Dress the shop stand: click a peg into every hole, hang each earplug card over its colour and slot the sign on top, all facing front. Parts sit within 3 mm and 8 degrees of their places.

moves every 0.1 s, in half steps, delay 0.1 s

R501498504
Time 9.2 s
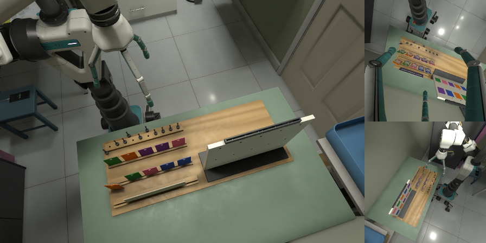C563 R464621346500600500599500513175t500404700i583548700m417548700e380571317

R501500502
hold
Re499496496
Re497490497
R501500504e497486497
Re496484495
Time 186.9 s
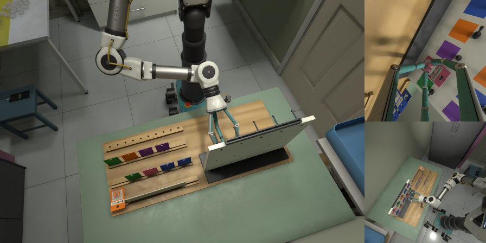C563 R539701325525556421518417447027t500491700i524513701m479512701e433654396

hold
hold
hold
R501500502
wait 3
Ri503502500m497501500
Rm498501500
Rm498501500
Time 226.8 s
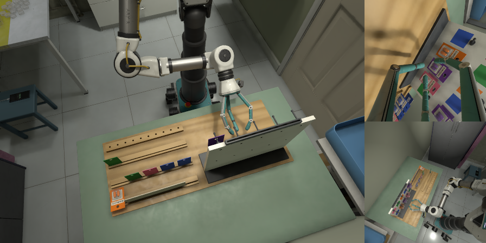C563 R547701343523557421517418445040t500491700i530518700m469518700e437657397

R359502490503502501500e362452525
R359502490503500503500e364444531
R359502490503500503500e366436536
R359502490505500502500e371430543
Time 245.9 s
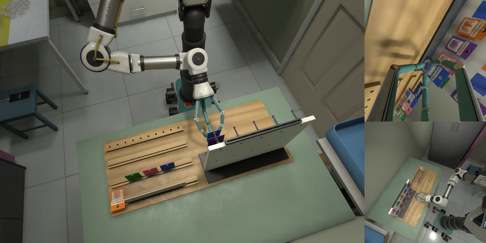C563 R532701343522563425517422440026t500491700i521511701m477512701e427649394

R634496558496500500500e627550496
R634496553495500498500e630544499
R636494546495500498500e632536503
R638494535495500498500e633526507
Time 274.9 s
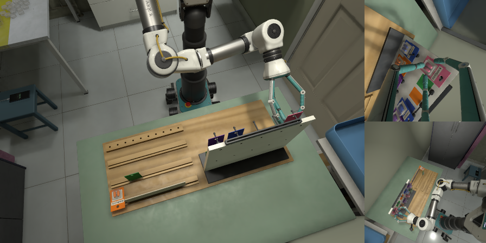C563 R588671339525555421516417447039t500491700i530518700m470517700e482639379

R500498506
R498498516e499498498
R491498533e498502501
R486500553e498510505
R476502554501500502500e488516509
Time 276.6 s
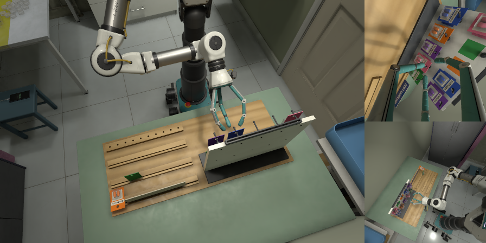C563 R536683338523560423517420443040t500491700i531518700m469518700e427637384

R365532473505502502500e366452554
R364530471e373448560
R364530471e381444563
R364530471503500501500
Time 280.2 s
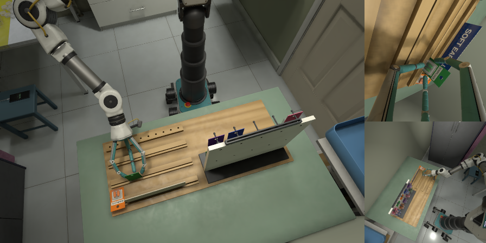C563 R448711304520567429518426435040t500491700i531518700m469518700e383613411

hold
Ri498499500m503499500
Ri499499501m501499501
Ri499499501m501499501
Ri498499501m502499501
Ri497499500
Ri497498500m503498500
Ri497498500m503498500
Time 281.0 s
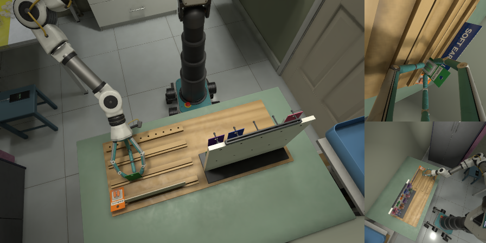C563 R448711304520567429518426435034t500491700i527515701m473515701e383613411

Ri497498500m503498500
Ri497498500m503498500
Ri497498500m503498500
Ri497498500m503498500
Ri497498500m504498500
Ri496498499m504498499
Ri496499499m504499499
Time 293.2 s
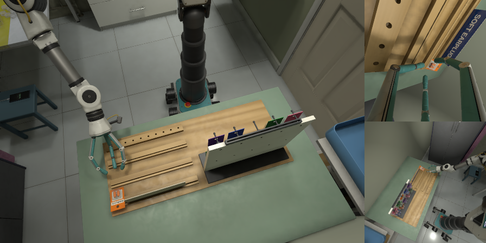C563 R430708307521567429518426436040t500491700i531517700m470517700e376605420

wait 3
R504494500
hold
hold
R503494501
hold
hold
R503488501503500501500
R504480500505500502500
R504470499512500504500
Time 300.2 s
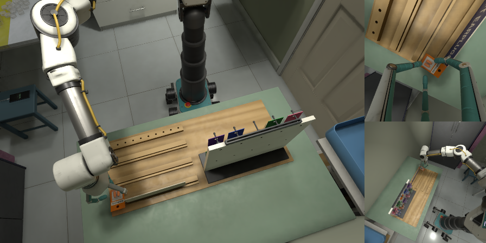C563 R432705285499600501528502404045t500483700i531517700m470517700e424594369

R504534499
R502526499t500499500
R503518501498500501500
R503512503t500499500
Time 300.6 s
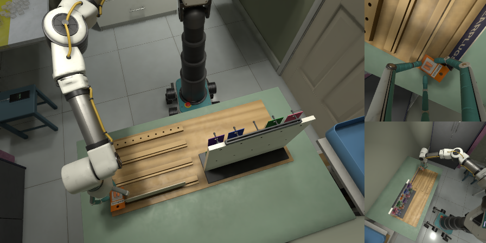C563 R432711285498600502527502404046t500482700i531517700m470517700e427598368

hold
Rt500499500
hold
Rt500499500
hold
Rt500499500i498499501m502499501
hold
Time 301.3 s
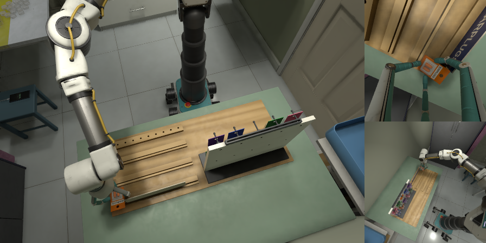C563 R432712285498600501527502404047t500480700i531517700m470517700e428599368

Rt500499499
Rt500499499i497499500m503498500
Rt500498500i497499500m503498500
Rt500497500i497498500m503498500
Rt500497500i497498500m503498500
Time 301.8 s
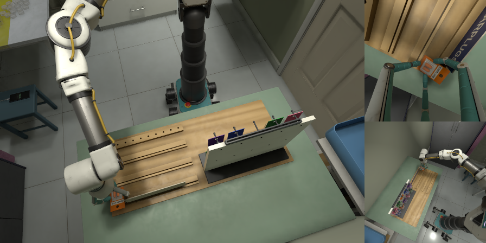C563 R432712285498600501527502404042t500478700i527516700m474515701e428599368

Rm503498500
Ri497499500m504498499
Rm505499499
hold
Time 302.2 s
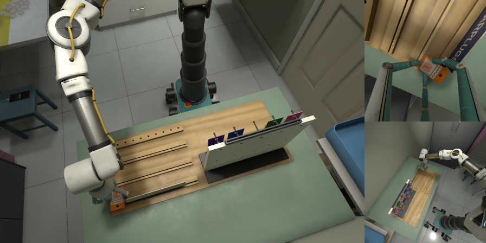C563 R432712285498600501527502404039t500476699i524514701m477513700e428599368

Ri498499500
hold
Rm503499499
R501494504
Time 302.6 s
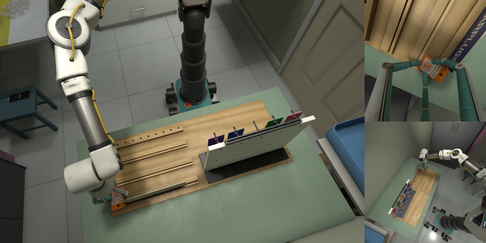C563 R432712285498600501527502404038t500476699i524514701m478513700e428599368

R500484504
R497472503e501486497
R493452505498500501500i497500499m502500500
R491436505496500500500
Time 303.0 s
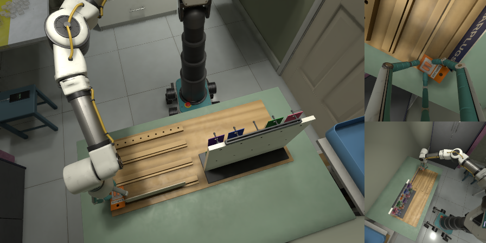C563 R432710285498600501527502404038t500476699i524514701m479512700e426596368

R496434512490500497500
R504442522486500497500
R528458541483500494500
R553470559478500493500e408470557
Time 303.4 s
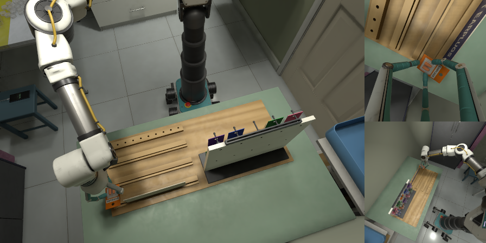C563 R431701286499600495527496404038t500476699i523514700m479513700e414586373

R577474578473500491500e402480568
R595474590469500491500
R608470596463500488500e411516579
R615472599463500486500e422528575
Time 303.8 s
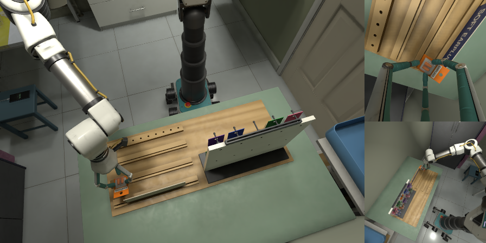C563 R443696297503598479526479406038t500476699i523514700m479513700e398583385

R620472595463500486500
R622470588463500486500
R628470582461500487500
R628470577461500487500e495546510
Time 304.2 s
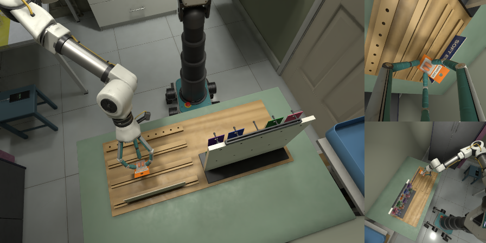C563 R463692311509591459524458413038t500476699i523514700m479513700e391590393

R629470575461500487500
R630470570461500487500
R632472569461500487500
R631472568461500487500e556572461
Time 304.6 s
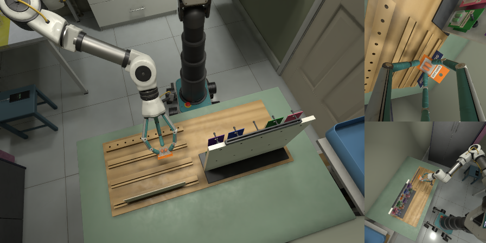C563 R485686322514579440520438424038t500476699i523514700m479513700e395600390

R631472568461500487500e575578454
R632472565462500489500e589580448
R633474562462500489500e607588450
R636474557462500489500e623588453
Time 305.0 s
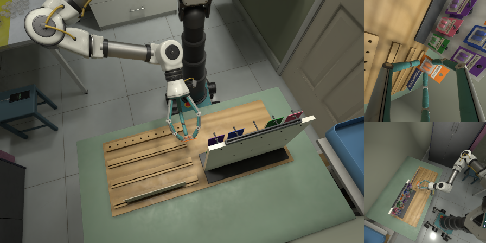C563 R507681332519562424516422440038t500476699i523514700m479513700e410614381

R636474548461500487500e634586459
R638474541462500489500e644582468
R635474534462502489500e643574477
R629476530464502490500e641562487
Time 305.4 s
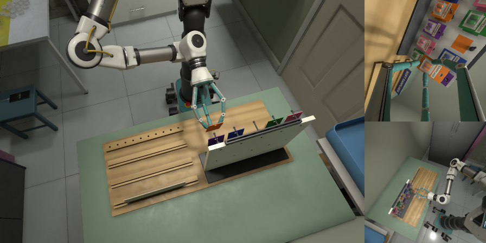C563 R530676339522543412510410458038t500476699i523514700m479513700e434628375

R614480525469500491500e618554500
R594484517474500493500e587556516
R568488498478500493500e553542516
R546492480483500496500
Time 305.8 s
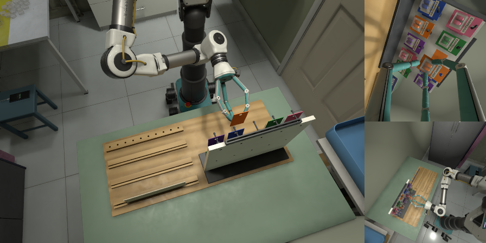C563 R549671342523525406505403475038t500476699i523514700m479513700e452638376

R526496468
R516498468495498498500
R509498479497498499500
hold
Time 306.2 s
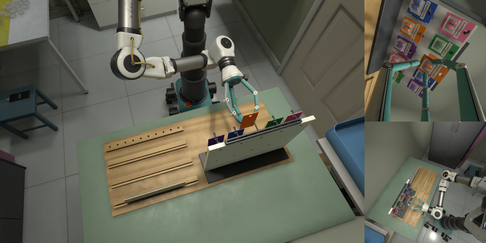C563 R554671337524519405503402481038t500476699i523514700m479513700e454638376

hold
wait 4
R503500501
hold
hold
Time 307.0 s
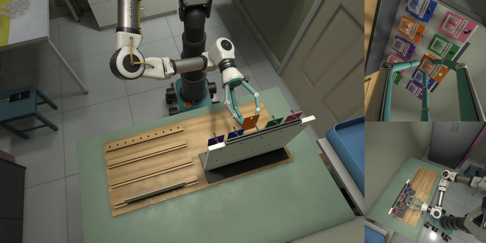C563 R554671336524519405503402481038t500476699i523514700m479513700e454638376

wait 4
R503498497498500501500
R505498490496498501500
R508498482
R508498477
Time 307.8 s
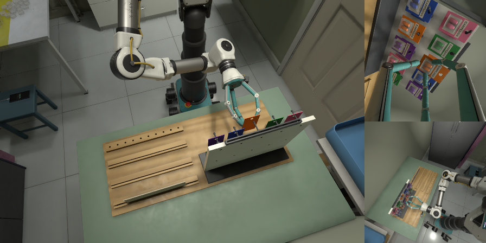C563 R554671335525518405503402482038t500476699i523514700m479513700e454637376

R508498477498498501500e499486492
R508498477e499486492
R508500477e501486491
R507500480
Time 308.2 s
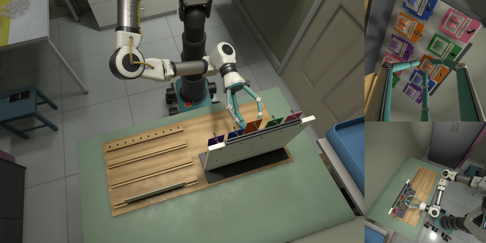C563 R555671331526517405504401483038t500476699i523514700m479513700e454635375

R507502484
R503504492
hold
hold
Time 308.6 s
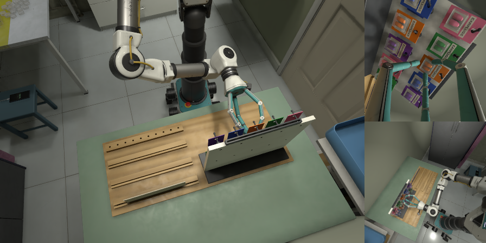C563 R556671328526517405504401483038t500476699i523514700m479513700e454635374

hold
Ri503502500m497501500
hold
hold
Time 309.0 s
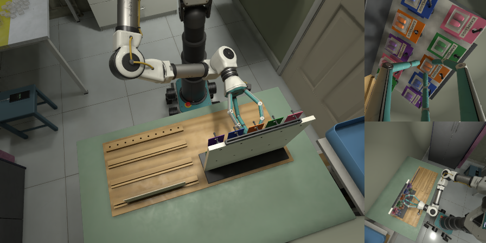C563 R556672328526517405504401483041t500476699i525515700m477514700e454635374

Ri502501500m498501500
hold
Ri502500499m498501499
Ri502500499
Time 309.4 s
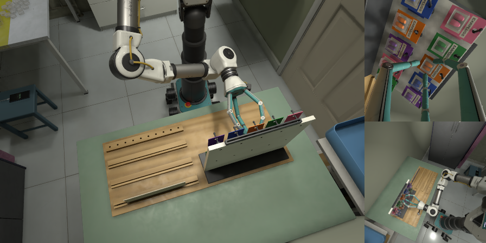C563 R556672328526517405504401483044t500476699i527516700m475515700e454635374

Ri502501499m498501499
Ri502502500m497502500
Ri502502500m497502500
Rm496502500
Ri501500500
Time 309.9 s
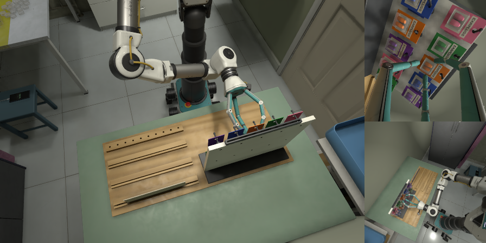C563 R556672328526517405504401483049t500476699i530518699m471517699e454635374

hold
hold
R500498511t500491500i498499500m502499500
R496498523
R492498540503500501500
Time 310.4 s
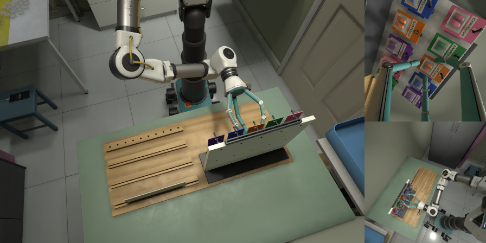C563 R556672329526517405504401483053t500470699i530517699m470517699e454636375

R486498553507500502500e490508506
R481496563515500505500e485506506
R472496566522500507500e476502505
R457496551527500509500e455494505
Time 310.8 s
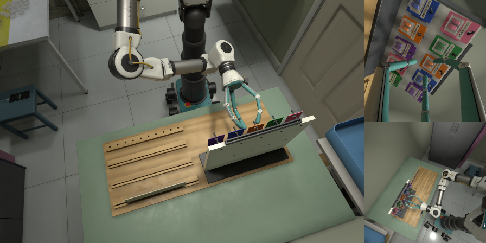C563 R553672337526523406505403478054t500467699i529517699m471517699e452637376

R438500528531500507500e433482504
R416504500534500510500e402464501
R397508477538500511500e377446504
R385510458541500512500e362428510
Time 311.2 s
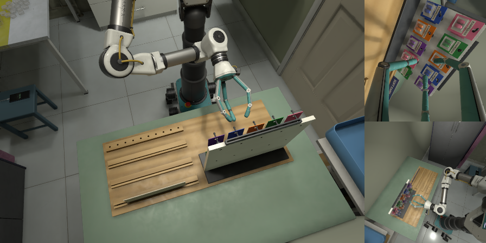C563 R542674341524541412510409461054t500467699i529517699m471517699e438632376

R380512445543500511500e361414517
R382512434546500513500e373406521
R388512425546500513500e386402522
R393510417546500513500e403402522
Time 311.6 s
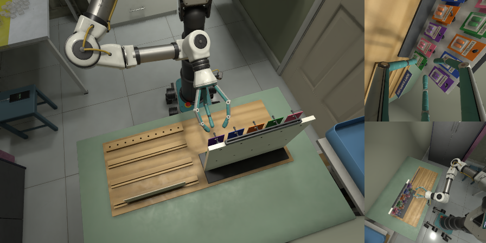C563 R522678332520563425517422439054t500467699i529517699m471517699e416617379

R394510414546500513500e422408521
R395510412546500513500e442414516
R397512411546500513500e461420509
R400512406547500512500
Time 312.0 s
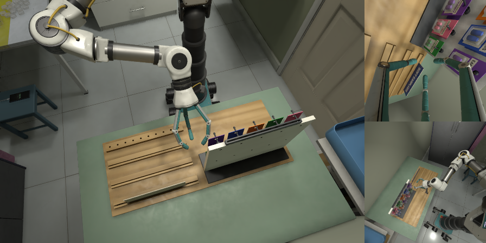C563 R503681319515582444522442422054t500467699i529517699m471517699e405603381

R404510402547500512500
R409510396547500512500
R416510393546500513500
R426510396543500511500
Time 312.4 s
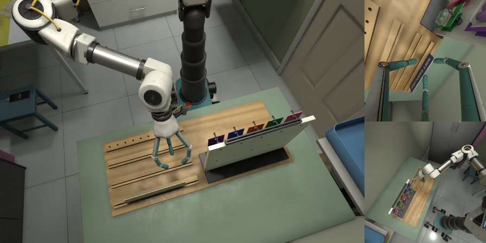C563 R486685303509594468526467409054t500467699i529517699m471517699e409594377

R437510402538500511500
R449508417533498509500
R459510432527498509500
R475520456522500507500
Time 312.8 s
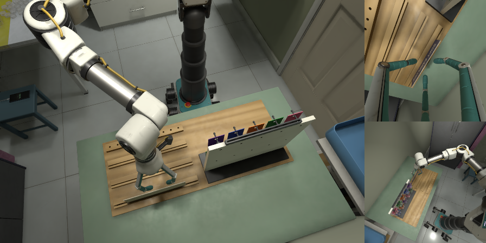C563 R475687287504599490527489404054t500467699i529517699m471517699e424593368

R484532476517500506500
R495536491
R497532499e534518489
R499518503501500502500
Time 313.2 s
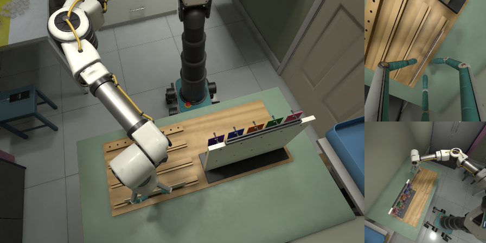C563 R472693283501600500528500404054t500467699i529517699m471517699e434597365

hold
hold
hold
hold
